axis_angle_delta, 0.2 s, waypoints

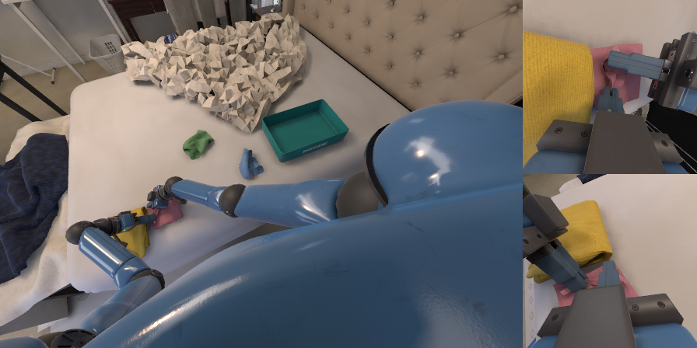R 545 309 34, 21 74 -65, 96 -27 0, 0. L 485 319 31, 14 -64 -76, -17 -77 62, 3. Base. Camera 88 -29 809, 42 -22 -88, -45 -89 0

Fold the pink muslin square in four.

right position: 0.0 0.0 0.1; rotation: -0.74 0.13 0.66 0.6
left position: 0.0 0.0 0.1; rotation: -0.96 0.01 -0.29 0.1; gripper: 1.1
base: 0.0 0.0 0.0
